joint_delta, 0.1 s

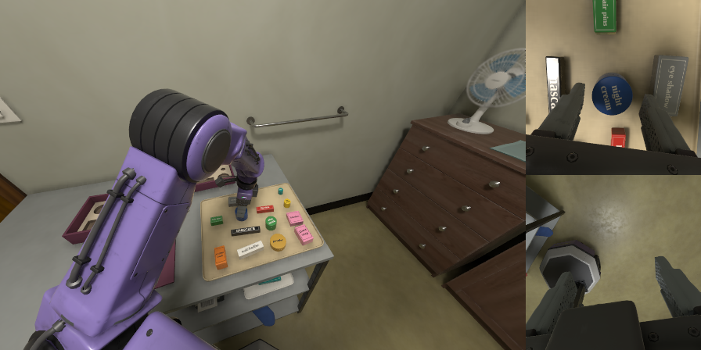R joints 153 -1 -41 78 48 -98 -10, 486 -470 304, 0 0 -100, 0 -100 0, 94. L joints 142 -10 -8 101 17 -55 -52, 497 286 65, -9 19 -98, 91 42 0, 64. Torso joints 651. Base. Camera 128 34 597, 70 31 -64, 40 -92 0

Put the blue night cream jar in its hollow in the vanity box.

L497501499501499505498500 B500500500
